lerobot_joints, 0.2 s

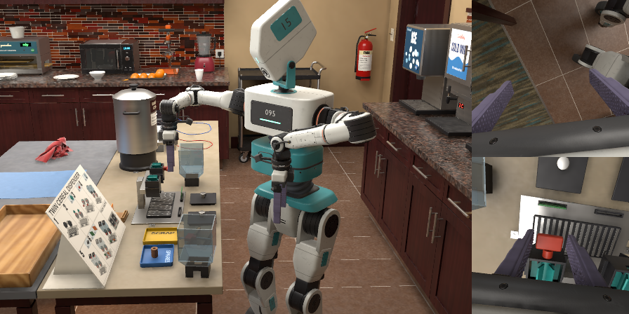R joints 115 98 -114 128 -92 93 75, 299 -417 960, 0 0 -100, 70 71 0, 55. L joints 109 46 -119 139 88 -70 30, 289 169 929, 0 0 -100, -86 -50 0, 128. Torso joints 398. Base. Camera 1634 1222 1713, -69 -65 -32, -69 73 0
{"right_j1.pos": 115.1, "right_j2.pos": 98.1, "right_j3.pos": -113.7, "right_j4.pos": 127.7, "right_j5.pos": -92.1, "right_j6.pos": 93.1, "right_j7.pos": 74.6, "right_grip.pos": 43, "left_j1.pos": 109.5, "left_j2.pos": 45.9, "left_j3.pos": -118.9, "left_j4.pos": 138.8, "left_j5.pos": 88.1, "left_j6.pos": -70.2, "left_j7.pos": 30.2, "left_grip.pos": 100, "t1.pos": 397.6, "forward.pos": 0.0, "left.pos": 0.0, "turn_left.pos": 0.0}

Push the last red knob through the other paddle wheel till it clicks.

{"right_j1.pos": 115.1, "right_j2.pos": 98.1, "right_j3.pos": -113.7, "right_j4.pos": 127.7, "right_j5.pos": -92.1, "right_j6.pos": 93.1, "right_j7.pos": 74.7, "right_grip.pos": 43, "left_j1.pos": 109.4, "left_j2.pos": 45.8, "left_j3.pos": -118.9, "left_j4.pos": 138.8, "left_j5.pos": 88.1, "left_j6.pos": -70.2, "left_j7.pos": 30.1, "left_grip.pos": 100, "t1.pos": 397.5, "forward.pos": 0.1, "left.pos": -0.2, "turn_left.pos": 0.0}
